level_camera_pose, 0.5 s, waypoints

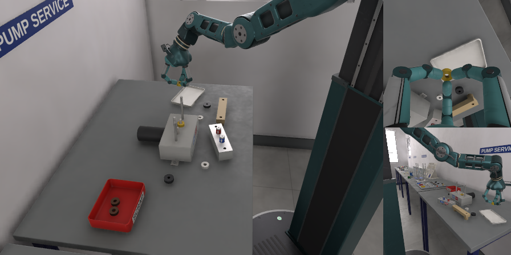R -64 614 1051, 0 100 0, 99 0 16, 18, tips 0 -18 136, 15 9 136, -14 8 136. Base. Camera 687, -2 62 78, 100 3 0
R484654513500600500599500516018t500500500i500500500m500500500 B500500500

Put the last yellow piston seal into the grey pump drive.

R484638512500600500599500515003t500503498i496497498m504497498
